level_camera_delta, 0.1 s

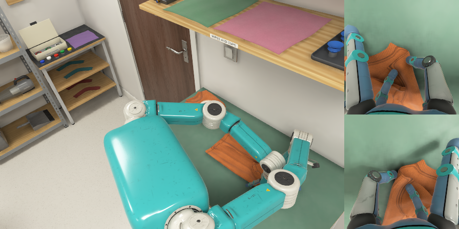R 363 1081 707, -11 99 -1, -97 -11 -21, 27, tips 0 -20 123, 93 0 112, 0 20 123, -90 0 113. L 265 1079 620, 6 100 4, -35 6 -94, 27, tips 0 20 123, 90 0 114, 0 -21 123, -93 0 111. Base. Camera 1895, -10 68 73, 99 14 0

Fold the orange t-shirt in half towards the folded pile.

R499503500500500500501t500499500i503500497m500500501r496500497 L501502500500500500501t500501500i504500497m500500500r497500497 B500500500
